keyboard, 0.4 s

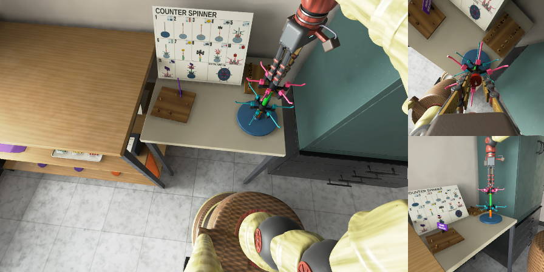R 244 452 429, 0 100 1, 82 0 57, 29. Base. Camera 731, 0 91 42, 100 0 0

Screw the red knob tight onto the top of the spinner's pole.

> k1 e47 x27
